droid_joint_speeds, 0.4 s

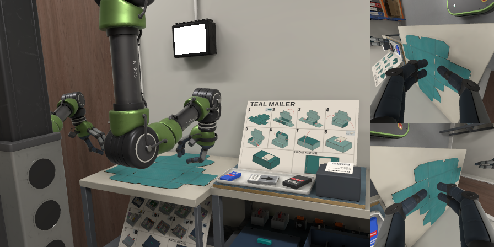R joints 7 -9 118 6 -102 -96, 425 -152 121, 10 71 -70, -10 71 70, 19, tips 0 -18 145, 12 18 147, -12 18 147. L joints 24 -4 114 8 -104 -112, 425 254 119, 10 -71 -70, 10 71 -70, 19, tips 0 19 145, 12 -17 146, -12 -17 146. Torso joints 743. Base. Camera -515 -710 418, 85 50 -16, 50 -87 -6

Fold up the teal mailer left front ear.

[-0.13, -0.02, -0.06, -0.02, 0.08, 0.12, 0.85, 0.000, 0.000, 0.000, 0.000, 0.000, 0.000, 0.000, 0.000, 0.000, -0.01, -0.02, -0.13, 0.05, 0.13, 0.00, 0.85, 0.000, 0.000, 0.000, 0.000, 0.000, 0.000, 0.000, 0.000, 0.000, 0.001, 0.000, 0.000, 0.000]
